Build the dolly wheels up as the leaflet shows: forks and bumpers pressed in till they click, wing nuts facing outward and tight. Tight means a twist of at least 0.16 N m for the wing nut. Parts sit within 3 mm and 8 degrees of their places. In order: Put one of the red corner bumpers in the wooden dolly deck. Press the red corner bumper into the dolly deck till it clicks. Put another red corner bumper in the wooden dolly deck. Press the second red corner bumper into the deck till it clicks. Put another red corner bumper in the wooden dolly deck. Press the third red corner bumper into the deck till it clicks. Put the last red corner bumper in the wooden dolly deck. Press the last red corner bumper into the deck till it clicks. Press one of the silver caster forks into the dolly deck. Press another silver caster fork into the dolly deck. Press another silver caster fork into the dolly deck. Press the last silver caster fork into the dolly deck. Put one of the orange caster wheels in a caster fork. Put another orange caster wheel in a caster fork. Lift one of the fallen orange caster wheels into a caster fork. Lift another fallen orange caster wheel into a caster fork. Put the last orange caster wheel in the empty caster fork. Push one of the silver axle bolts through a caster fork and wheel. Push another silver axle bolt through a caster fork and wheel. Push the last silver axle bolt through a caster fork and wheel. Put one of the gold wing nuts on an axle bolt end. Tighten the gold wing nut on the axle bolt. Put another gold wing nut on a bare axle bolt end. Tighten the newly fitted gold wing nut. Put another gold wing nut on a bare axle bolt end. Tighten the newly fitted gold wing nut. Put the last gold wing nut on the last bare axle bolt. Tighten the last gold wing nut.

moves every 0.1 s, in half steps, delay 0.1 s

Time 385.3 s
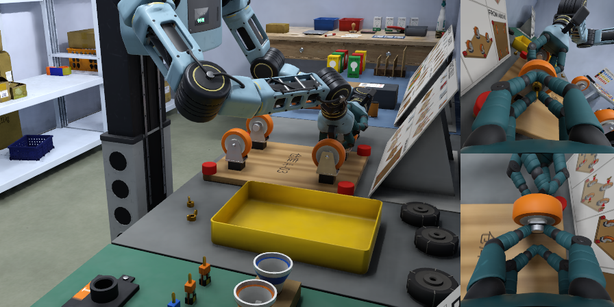C520 R567602551525577559592499462015t518485630i519516630m481505630r481496630e485554485 L576597568461511408417453529000t518504630i519493630m481493630r481507630e527568641

L492496501442518362500
L492496501443516368500
L494496501458512401500m500515493
hold
L499494506
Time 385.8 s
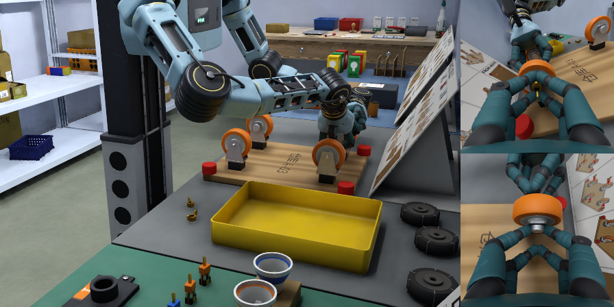C520 R567602551525577559592499462015t518485630i519516630m481505630r481496630e485554485 L575598569461511408419544539000t518504630i519493630m481494630r481508631e525569640

R499498504 L500494510495502491500m500514493
Lr500484492
hold
L501496508r500483491
hold
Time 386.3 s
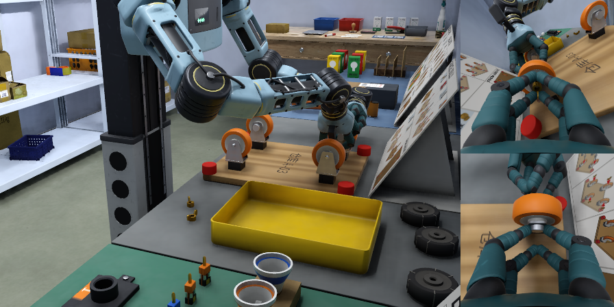C520 R567602551525577559592499462015t518485630i519516630m481505630r481496630e485554485 L575597569461511409425554539000t518504630i519493630m481494630r481508631e525569641

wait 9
Lm500513494
Lt500494497i500511495m500510495r500487493
L499496506t500498499i500504498m500504498r500495498
L499496504t500501500i500499500m500499500r500501500
L498496502t500503500i500497500m500497500r500503500
Lt500506500i500494500m500495500r500505500
Lt500517501i500483501m500482500r500516499
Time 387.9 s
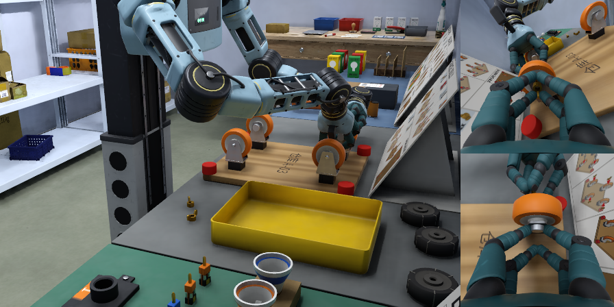C520 R567602551525577559592499462015t518485630i519516630m481505630r481496630e485554485 L575597569461511409425554538000t518506630i519492630m481492631r481511632e526569641

L499498504t500517501m500484500r500517499
L502498512504500503500m500487500r500511500
L505498521509498505500m500494500r500504500
L505498523516496513500t500502500
L501498518522496517500t500501500
